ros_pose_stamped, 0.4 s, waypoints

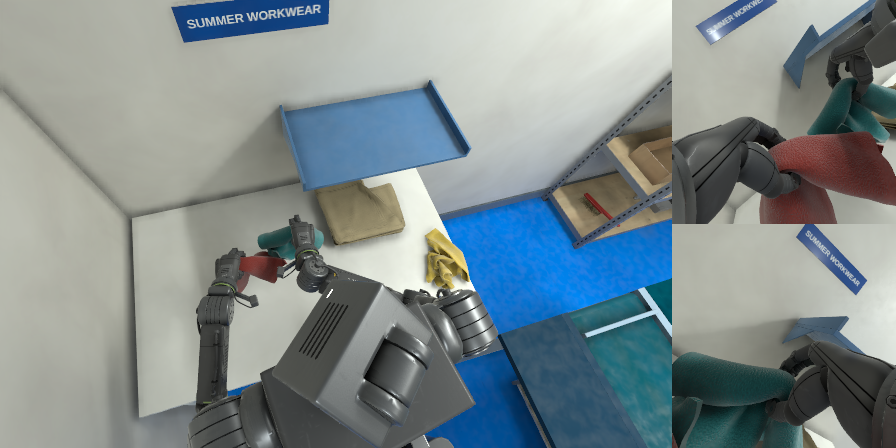R 516 -49 271, 57 -3 -82, 79 -24 56, 30, tips 13 18 104, 20 60 105, 5 61 105, -8 34 54, -18 33 49. L 476 127 272, 35 -25 -90, -87 26 -41, 22, tips 13 -22 104, 20 -56 105, 5 -57 105, -8 -34 54, -18 -33 49. Base. Camera 57 80 1214, 40 -24 -88, -41 -91 6
right_pose: {position: {x: 0.5160, y: -0.0492, z: 0.2713}, orientation: {x: 0.755, y: 0.584, z: 0.227, w: 0.195}}
right_gripper: {position: 0.0303}
right_thumb: {thumb_x: 0.0130, thumb_y: 0.0180, thumb_z: 0.1038}
right_index: {index_x: 0.0197, index_y: 0.0605, index_z: 0.1049}
right_middle: {middle_x: 0.0053, middle_y: 0.0612, middle_z: 0.1047}
right_ring: {ring_x: -0.0082, ring_y: 0.0335, ring_z: 0.0540}
right_little: {little_x: -0.0183, little_y: 0.0332, little_z: 0.0485}
left_pose: {position: {x: 0.4756, y: 0.1267, z: 0.2718}, orientation: {x: -0.570, y: 0.792, z: -0.209, w: 0.069}}
left_gripper: {position: 0.0220}
left_thumb: {thumb_x: 0.0131, thumb_y: -0.0221, thumb_z: 0.1041}
left_index: {index_x: 0.0198, index_y: -0.0563, index_z: 0.1050}
left_middle: {middle_x: 0.0049, middle_y: -0.0572, middle_z: 0.1048}
left_ring: {ring_x: -0.0085, ring_y: -0.0339, ring_z: 0.0541}
left_little: {little_x: -0.0175, little_y: -0.0327, little_z: 0.0492}
base: {forward: 0.0000, left: 0.0000, turn_left: 0.000}

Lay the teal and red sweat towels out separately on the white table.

right_pose: {position: {x: 0.5160, y: -0.0494, z: 0.2716}, orientation: {x: 0.755, y: 0.584, z: 0.227, w: 0.194}}
right_gripper: {position: 0.0300}
right_thumb: {thumb_x: 0.0131, thumb_y: 0.0183, thumb_z: 0.1038}
right_index: {index_x: 0.0197, index_y: 0.0604, index_z: 0.1049}
right_middle: {middle_x: 0.0052, middle_y: 0.0609, middle_z: 0.1046}
right_little: {little_x: -0.0181, little_y: 0.0332, little_z: 0.0486}
left_pose: {position: {x: 0.4756, y: 0.1266, z: 0.2721}, orientation: {x: -0.570, y: 0.792, z: -0.209, w: 0.069}}
left_gripper: {position: 0.0201}
left_thumb: {thumb_x: 0.0131, thumb_y: -0.0225, thumb_z: 0.1047}
left_index: {index_x: 0.0198, index_y: -0.0556, index_z: 0.1049}
left_middle: {middle_x: 0.0049, middle_y: -0.0565, middle_z: 0.1046}
left_ring: {ring_x: -0.0085, ring_y: -0.0341, ring_z: 0.0533}
left_little: {little_x: -0.0172, little_y: -0.0328, little_z: 0.0493}
base: {forward: -0.0074, left: -0.0500, turn_left: 0.002}
